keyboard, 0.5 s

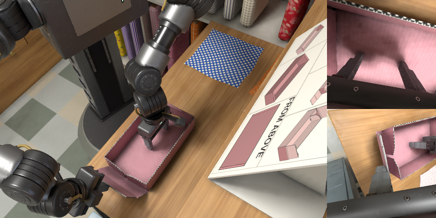R -223 787 287, 28 87 41, 49 -50 72, 0. L -86 873 483, 1 100 0, -56 0 -83, 78. Base. Camera 887, -6 83 56, 100 8 0

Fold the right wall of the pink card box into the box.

R> d7 r5 w8 L> z3
